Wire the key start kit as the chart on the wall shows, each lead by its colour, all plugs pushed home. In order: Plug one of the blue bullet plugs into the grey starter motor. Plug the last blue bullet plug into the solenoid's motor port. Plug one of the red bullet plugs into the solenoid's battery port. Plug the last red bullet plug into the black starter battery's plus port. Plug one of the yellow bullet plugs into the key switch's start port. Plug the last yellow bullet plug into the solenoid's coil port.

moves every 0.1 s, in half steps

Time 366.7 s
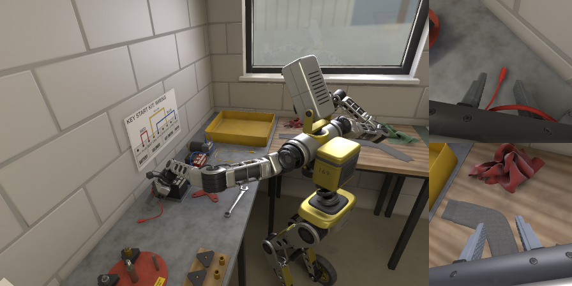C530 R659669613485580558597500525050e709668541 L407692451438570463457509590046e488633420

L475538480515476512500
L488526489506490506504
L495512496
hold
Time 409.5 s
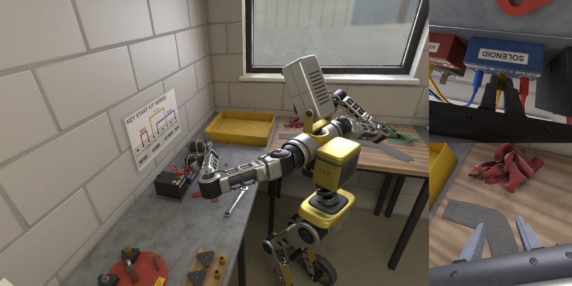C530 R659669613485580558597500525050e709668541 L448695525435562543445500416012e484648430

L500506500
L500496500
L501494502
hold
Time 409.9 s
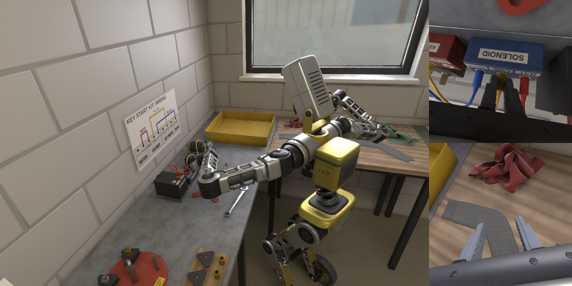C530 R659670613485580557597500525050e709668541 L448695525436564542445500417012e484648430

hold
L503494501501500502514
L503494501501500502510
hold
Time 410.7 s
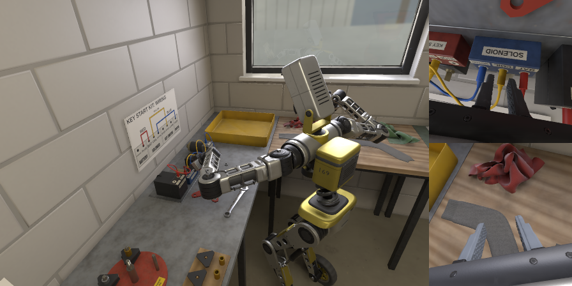C530 R659669613485580558597500525050e709668541 L452691523436564543445500416022e484647429

L582454489496500491500
L602450495490500485527
L612456503484500479500
L613462512482500476500
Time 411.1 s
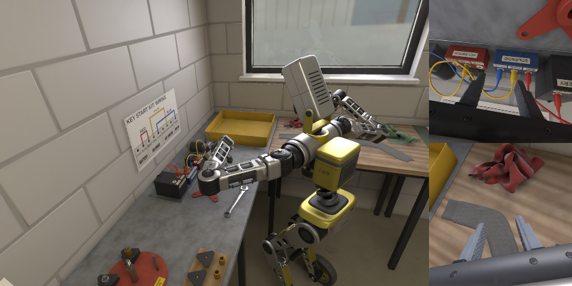C530 R659669613485580558597500525050e709668541 L473681523444574537445501417049e483645431

L609466517483500475500e481478577
Re502498499 L592474516486500478500e489476570
L563482511491500487500
L533492507496500493500
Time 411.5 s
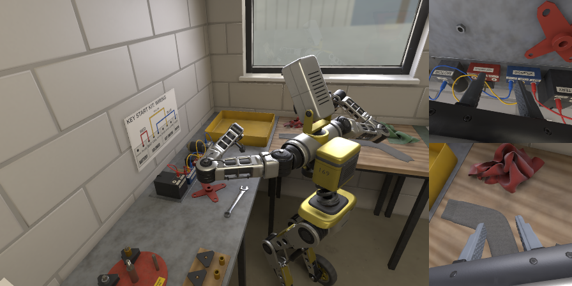C530 R659670613485581557597500525050e709668541 L490676525454583531445501417049e480641445

L514496503
hold
L501500502
hold
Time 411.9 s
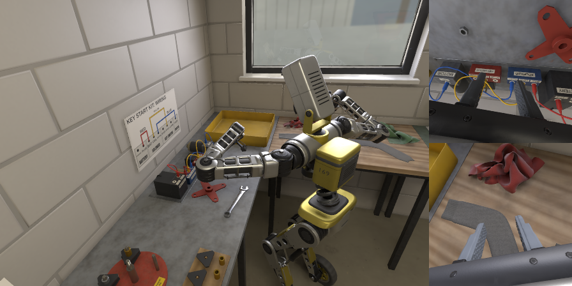C530 R659669613485580557597500525050e709668541 L491676525454583531445501417049e480640447

hold
hold
hold
hold
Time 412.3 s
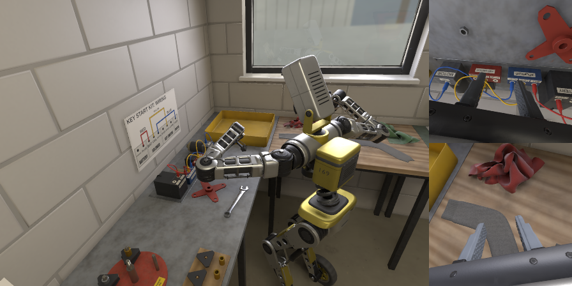C530 R659669613485580558597500525050e709668541 L491676526454583531445501417049e480640447

hold
hold
hold
hold
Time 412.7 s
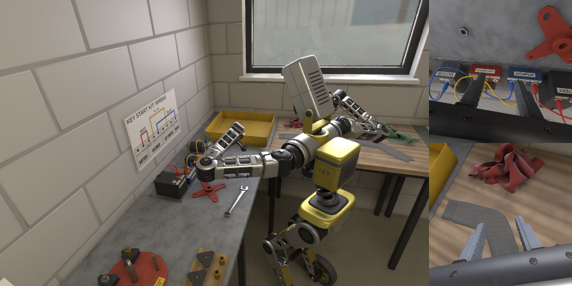C530 R659669613485580558597500525050e709668541 L491676526454583531445501417049e480640447

done
